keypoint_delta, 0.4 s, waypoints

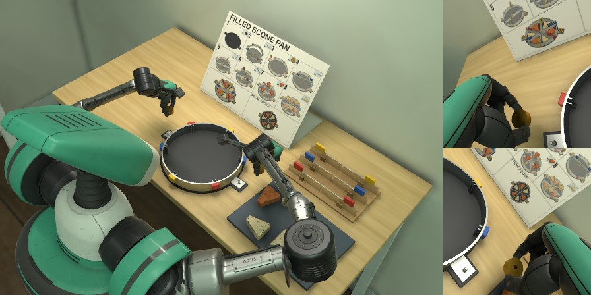R 126 1051 866, 0 100 0, 36 0 93, 14, tips 15 26 124, 15 65 125, 7 45 63, -11 43 56, -22 42 51. L -155 1050 1106, 0 100 1, -35 1 -94, 13, tips 16 -28 124, 16 -66 125, 7 -45 63, -10 -43 56, -22 -42 51. Base. Camera 2002, 1 75 67, 100 -1 0

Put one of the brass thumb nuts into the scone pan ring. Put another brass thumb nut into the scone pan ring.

R444518504505499513494499488t501513497i502488497m500500500r500499500l500500500 L500521466502499509492500485t501488497i501512497m500500500r500500500l500500500 B500500500
